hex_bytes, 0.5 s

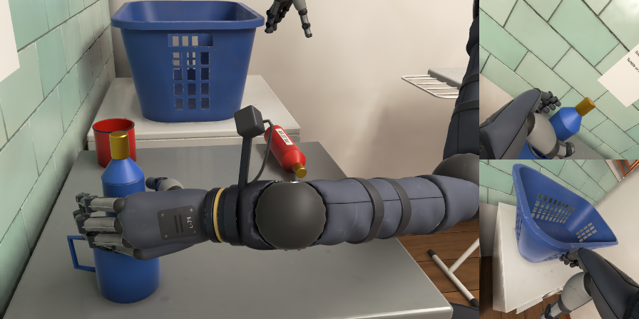R 126 173 1221, 0 100 0, -80 0 60, 96, tips 15 -12 123, 21 106 124, 4 106 125, -13 107 122, -28 104 102. L -144 271 510, -59 20 78, 80 -1 60, 74, tips 15 -2 124, 21 -91 126, 4 -91 125, -13 -92 122, -27 -91 109. Camera 413, 1 40 92, 100 -1 0

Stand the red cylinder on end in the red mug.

6EC6E77FA8008008000008008008008008008008008008008008008008008008008A97FD541800800800302800800800800800800800800800800800800800800800
